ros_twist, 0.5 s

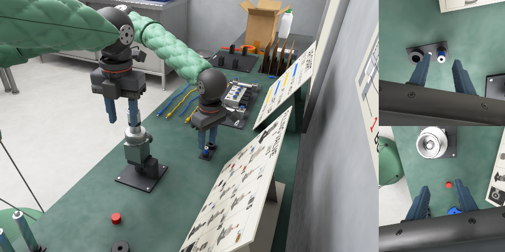R 701 -123 1022, 0 0 -100, 98 -19 0, 44. L 917 34 844, 0 0 -100, -71 -71 0, 39. Camera 871 -672 1378, -1 83 -56, 100 4 3

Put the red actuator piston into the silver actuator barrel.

right_twist: {linear: {x: -0.021, y: -0.133, z: -0.175}, angular: {x: 0.00, y: 0.00, z: 0.29}}
right_gripper: {position: 0.044}
left_twist: {linear: {x: 0.000, y: -0.001, z: 0.000}, angular: {x: 0.00, y: 0.00, z: 0.00}}
left_gripper: {position: 0.039}
